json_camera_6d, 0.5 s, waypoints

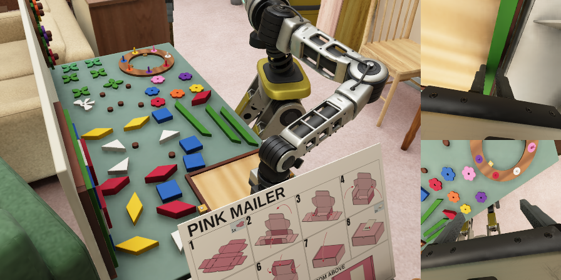R -152 -489 1302, 0 76 65, -7 -65 76, 110. L 136 185 834, -1 75 66, 45 59 -67, 20. Base. Camera 731, 0 -76 -65
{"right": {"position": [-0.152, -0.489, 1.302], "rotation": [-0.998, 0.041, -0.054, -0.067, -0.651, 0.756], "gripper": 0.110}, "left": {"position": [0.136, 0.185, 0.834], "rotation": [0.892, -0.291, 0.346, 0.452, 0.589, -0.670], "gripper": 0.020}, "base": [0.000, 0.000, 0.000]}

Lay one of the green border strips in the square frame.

{"right": {"position": [-0.152, -0.489, 1.302], "rotation": [-0.998, 0.041, -0.054, -0.067, -0.651, 0.756], "gripper": 0.110}, "left": {"position": [0.136, 0.188, 0.841], "rotation": [0.893, -0.290, 0.345, 0.451, 0.590, -0.670], "gripper": 0.000}, "base": [0.000, 0.000, 0.000]}
